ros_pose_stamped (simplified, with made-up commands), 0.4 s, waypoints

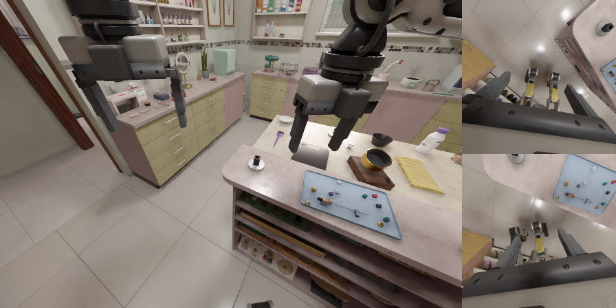R 352 -200 1016, -1 1 -100, -3 -100 -1, 74. L 389 111 1065, 0 0 -100, 0 -100 0, 110. Base. Camera 125 -9 1194, 77 -8 -64, -11 -99 0
right_pose: {position: {x: 0.3521, y: -0.1999, z: 1.0160}, orientation: {x: -1.000, y: 0.016, z: 0.003, w: 0.006}}
right_gripper: {position: 0.0736}
left_pose: {position: {x: 0.3885, y: 0.1106, z: 1.0654}, orientation: {x: 1.000, y: 0.001, z: 0.000, w: 0.000}}
left_gripper: {position: 0.1100}
base: {forward: 0.0000, left: 0.0000, turn_left: 0.000}

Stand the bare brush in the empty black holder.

right_pose: {position: {x: 0.3535, y: -0.2204, z: 0.9905}, orientation: {x: -0.989, y: 0.139, z: 0.021, w: 0.037}}
right_gripper: {position: 0.0234}
left_pose: {position: {x: 0.3885, y: 0.1104, z: 1.0654}, orientation: {x: 1.000, y: 0.001, z: 0.000, w: 0.000}}
base: {forward: -0.0001, left: 0.0000, turn_left: 0.000}
